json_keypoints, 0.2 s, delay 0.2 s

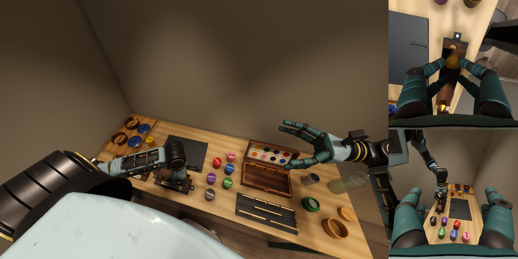R 447 -112 410, -26 96 -12, 95 28 15, 112, tips 19 -66 131, 19 66 131, -19 66 131, -19 -66 131. L 286 196 127, 1 0 -100, -92 -38 -1, 20, tips 18 17 131, 19 -19 131, -19 -14 130, -19 15 130. Base. Camera 121 36 748, 56 30 -78, 47 -88 0
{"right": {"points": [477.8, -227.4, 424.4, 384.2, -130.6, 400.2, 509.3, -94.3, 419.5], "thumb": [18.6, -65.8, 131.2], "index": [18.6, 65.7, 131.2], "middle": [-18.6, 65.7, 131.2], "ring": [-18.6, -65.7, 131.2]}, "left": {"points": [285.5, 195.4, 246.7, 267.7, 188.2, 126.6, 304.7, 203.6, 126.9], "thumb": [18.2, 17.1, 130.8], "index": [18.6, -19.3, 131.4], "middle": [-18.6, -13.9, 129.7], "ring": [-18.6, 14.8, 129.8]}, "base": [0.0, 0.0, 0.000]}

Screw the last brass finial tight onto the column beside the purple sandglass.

{"right": {"points": [477.7, -227.8, 424.4, 384.0, -131.0, 400.3, 509.2, -94.7, 419.4]}, "left": {"points": [305.4, 193.0, 246.9, 296.8, 201.3, 126.9, 313.9, 184.5, 126.9], "thumb": [18.2, 10.4, 128.8], "index": [17.6, -5.8, 127.0], "middle": [-18.6, -6.0, 127.6], "ring": [-18.6, 6.9, 127.7]}, "base": [-0.1, 0.1, 0.000]}
